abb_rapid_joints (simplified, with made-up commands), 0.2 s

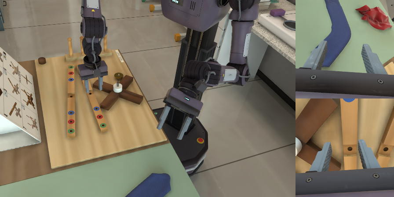R joints 92 24 -115 78 -67 7 82, 540 -139 891, 0 0 -100, 89 -45 0, 46. L joints 11 17 0 110 -9 -66 51, 639 307 1041, 81 16 -57, 41 -84 34, 60. Torso joints 781. Base. Camera 1166 566 1674, -62 -42 -66, -62 78 9
T_ROB_R: MoveAbsJ [92.4,24.1,-114.7,78.4,-67.1,6.6,81.9], v10, fine, tool0;
T_ROB_R: g_MoveTo 45.7;
T_ROB_L: MoveAbsJ [11.3,17.1,0.2,109.5,-8.9,-66.2,51.0], v10, fine, tool0;
T_ROB_L: g_MoveTo 59.9;
Set_torso [780.8];
Set_base [0.0,0.0,0.0];

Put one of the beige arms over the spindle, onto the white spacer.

T_ROB_R: MoveAbsJ [91.1,23.4,-114.8,75.8,-66.2,6.3,82.3], v80, fine, tool0;
T_ROB_L: MoveAbsJ [11.2,17.1,0.2,109.6,-8.9,-66.2,51.0], v10, fine, tool0;
Set_base [0.0,0.1,0.0];
